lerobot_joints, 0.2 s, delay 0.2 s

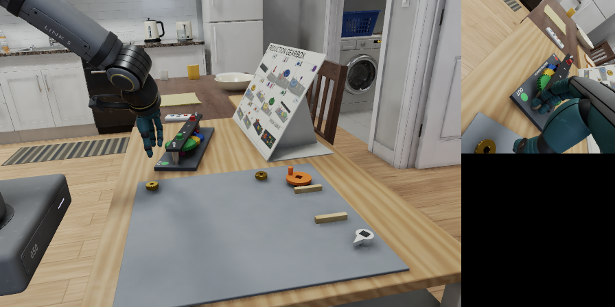R joints 15 6 27 127 49 42 -102, 376 167 98, 1 0 -100, 21 98 0, 46, tips 13 10 104, 20 68 105, 5 69 105. Torso joints 470. Base. Camera 437 -544 363, 15 91 -39, 98 -18 -4
{"j1.pos": 14.9, "j2.pos": 5.8, "j3.pos": 26.9, "j4.pos": 126.8, "j5.pos": 49.0, "j6.pos": 42.4, "j7.pos": -101.9, "grip.pos": 57, "thumb_x.pos": 12.6, "thumb_y.pos": 10.1, "thumb_z.pos": 104.4, "index_x.pos": 20.5, "index_y.pos": 68.4, "index_z.pos": 105.1, "middle_x.pos": 5.2, "middle_y.pos": 68.8, "middle_z.pos": 105.2, "t1.pos": 470.0, "forward.pos": 0.0, "left.pos": 0.0, "turn_left.pos": 0.0}

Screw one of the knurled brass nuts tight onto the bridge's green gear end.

{"j1.pos": 22.2, "j2.pos": 16.2, "j3.pos": 29.6, "j4.pos": 126.5, "j5.pos": 44.0, "j6.pos": 44.3, "j7.pos": -117.6, "grip.pos": 58, "thumb_x.pos": 12.2, "thumb_y.pos": 9.3, "thumb_z.pos": 104.4, "index_x.pos": 20.5, "index_y.pos": 68.2, "index_z.pos": 105.1, "middle_x.pos": 5.7, "middle_y.pos": 69.4, "middle_z.pos": 105.1, "t1.pos": 469.8, "forward.pos": 0.0, "left.pos": 0.0, "turn_left.pos": 0.0}
